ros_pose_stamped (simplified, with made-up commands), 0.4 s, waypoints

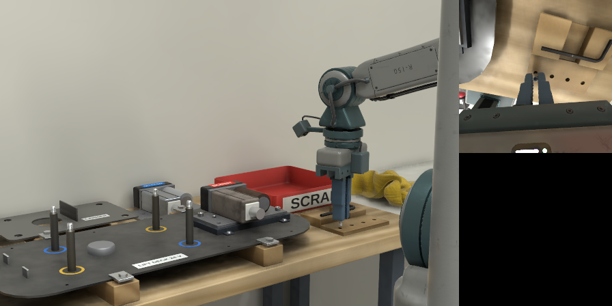R 530 -203 836, 0 0 -100, 43 -90 -1, 8. Camera -496 608 1192, 85 -49 -19, -49 -87 0
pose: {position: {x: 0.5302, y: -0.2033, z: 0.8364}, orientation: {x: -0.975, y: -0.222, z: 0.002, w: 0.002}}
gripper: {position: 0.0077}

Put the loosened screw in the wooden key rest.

pose: {position: {x: 0.5306, y: -0.2034, z: 0.8257}, orientation: {x: -0.975, y: -0.223, z: 0.002, w: 0.002}}
gripper: {position: 0.0000}
